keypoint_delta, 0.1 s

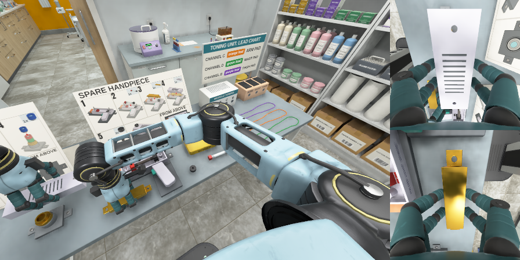R -224 500 174, 1 100 0, 49 0 -87, 28, tips 18 -23 130, 19 22 131, -19 22 131, -19 -23 131. L -417 414 164, 0 100 0, -49 0 87, 52, tips 19 33 131, 19 -35 131, -19 -35 131, -19 33 131. Base. Camera 536, 0 72 70, 100 0 0

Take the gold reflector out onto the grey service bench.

R500520496507501487493500512t500512497i500481494m500481494r500519493 L501500500506499488491499514t500487498i501521496m501521495r501480495 B500500500
